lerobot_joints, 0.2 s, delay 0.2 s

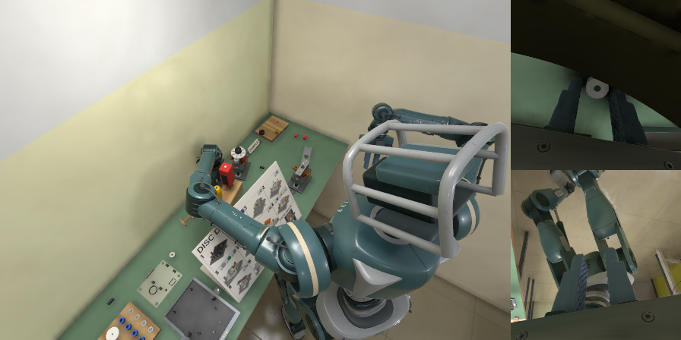R joints 101 62 -97 112 -55 100 -106, 321 -235 195, -46 18 -87, -36 -93 0, 20. L joints 90 41 -115 61 -79 67 -114, 575 352 16, 3 2 -100, 73 -68 0, 29. Torso joints 364. Base. Camera -100 368 958, 57 -18 -80, -31 -95 -1
{"right_j1.pos": 101.2, "right_j2.pos": 61.6, "right_j3.pos": -96.7, "right_j4.pos": 112.4, "right_j5.pos": -55.0, "right_j6.pos": 99.6, "right_j7.pos": -105.6, "right_grip.pos": 18, "left_j1.pos": 90.3, "left_j2.pos": 40.6, "left_j3.pos": -115.4, "left_j4.pos": 61.4, "left_j5.pos": -79.0, "left_j6.pos": 67.1, "left_j7.pos": -113.7, "left_grip.pos": 27, "t1.pos": 363.6, "forward.pos": 0.0, "left.pos": 0.0, "turn_left.pos": 0.0}

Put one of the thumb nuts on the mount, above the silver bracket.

{"right_j1.pos": 101.2, "right_j2.pos": 61.6, "right_j3.pos": -96.7, "right_j4.pos": 112.4, "right_j5.pos": -55.0, "right_j6.pos": 99.6, "right_j7.pos": -105.5, "right_grip.pos": 18, "left_j1.pos": 90.4, "left_j2.pos": 40.4, "left_j3.pos": -115.6, "left_j4.pos": 61.4, "left_j5.pos": -79.2, "left_j6.pos": 67.3, "left_j7.pos": -113.4, "left_grip.pos": 2, "t1.pos": 363.6, "forward.pos": 0.0, "left.pos": 0.0, "turn_left.pos": 0.0}
